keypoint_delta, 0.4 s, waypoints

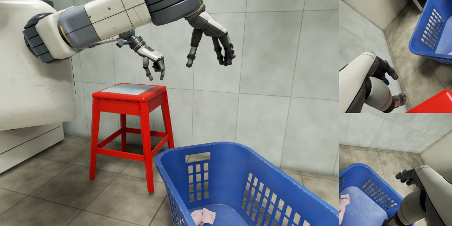R 107 85 733, 0 100 -1, 88 1 47, 96, tips 15 -12 123, 21 106 124, 4 106 125, -13 107 122, -28 104 102. L -58 188 1075, 15 98 10, -93 10 35, 18, tips 15 -23 124, 15 -70 125, 6 -44 74, -10 -41 66, -22 -39 60. Camera 715, 0 31 95, 100 1 0

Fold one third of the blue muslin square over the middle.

R500500500t500500500 L444538582503498504494500505t500501500i500500500m500500499r500500499l501500499
